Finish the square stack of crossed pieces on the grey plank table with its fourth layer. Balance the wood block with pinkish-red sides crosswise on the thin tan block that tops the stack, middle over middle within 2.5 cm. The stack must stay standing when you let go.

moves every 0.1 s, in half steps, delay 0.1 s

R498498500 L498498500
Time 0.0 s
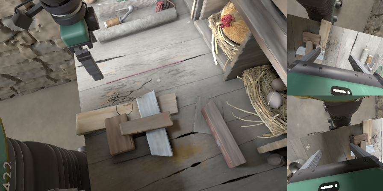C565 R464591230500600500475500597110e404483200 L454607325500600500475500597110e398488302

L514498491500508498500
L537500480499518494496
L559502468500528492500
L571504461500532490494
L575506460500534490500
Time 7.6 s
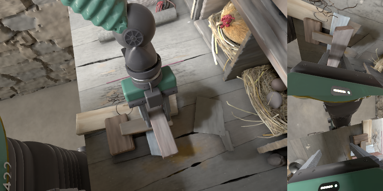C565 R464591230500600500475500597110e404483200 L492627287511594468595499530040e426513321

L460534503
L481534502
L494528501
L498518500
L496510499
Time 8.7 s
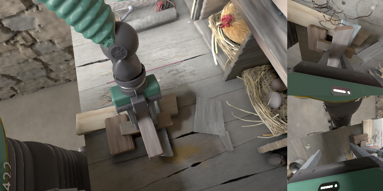C565 R464591230500600500475500597110e404483200 L485636288510594468595500530040e426515323

hold
hold
L498492498500500500517
L498470498
L498442500500500500527
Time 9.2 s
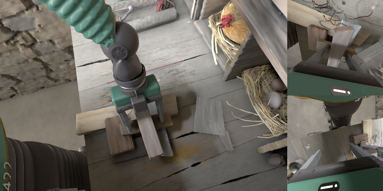C565 R464591230500600500475500597110e404483200 L485636288509594468595501530086e426515323

L493418503
L486404507
L472406514
L459418519
L454436522
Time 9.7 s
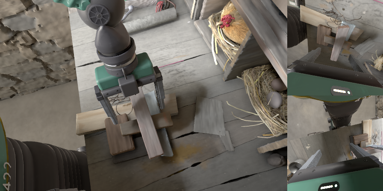C565 R464591230500600500475500597110e404483200 L481615290510594468595500530110e415503321

L456454523
L472476516
L488490506
hold
hold
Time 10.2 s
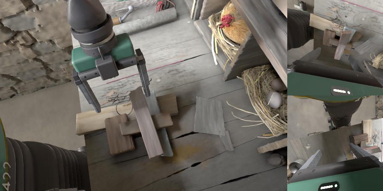C565 R464591230500600500475500597110e404483200 L474607294510594468595501530110e405496320

hold
hold
hold
hold
hold
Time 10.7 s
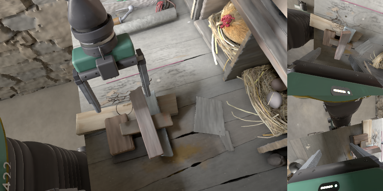C565 R464591230500600500475500597110e404483200 L474607294509594468595501530110e405496320

hold
hold
hold
hold
hold
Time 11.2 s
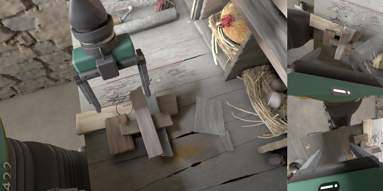C565 R464591230500600500475500597110e404483200 L474607294509594468595501530110e405496320

done
